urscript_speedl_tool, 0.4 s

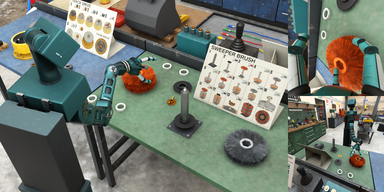R -72 1116 1460, 53 70 48, -62 70 -34, 135, tips 0 -84 152, 51 30 157, -72 42 150. Base. Camera 1217, -5 66 75, 100 7 0

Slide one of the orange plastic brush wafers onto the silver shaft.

speedl(in_tool([-0.001, -0.009, -0.009, 0.00, 0.00, 0.00]), a=5)
rq_move(49)
set_thumb([0.000, 0.000, 0.000])
set_index([-0.009, -0.005, -0.001])
set_middle([0.009, -0.006, 0.001])
set_base([0.000, 0.000, 0.000])
